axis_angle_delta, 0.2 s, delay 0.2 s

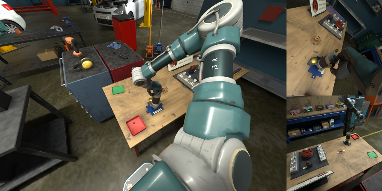R 406 -365 1058, 0 0 -100, -17 -99 0, 5, tips 13 33 123, 16 61 125, 7 44 70, -10 41 62, -22 40 56. Base. Head -38 50. Camera 112 -52 1550, 51 -39 -77, -62 -79 0

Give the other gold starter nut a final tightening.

position: 0.2 -0.2 0.1; rotation: 0.00 -0.01 1.00 45.1; gripper: 1.6; thumb: 0.2 -0.7 0.1; index: -0.1 1.0 0.0; middle: 0.0 -0.1 0.4; ring: 0.0 0.0 0.3; little: 0.1 -0.1 0.3
base: 0.0 0.0 0.0
head: 0.1 0.0
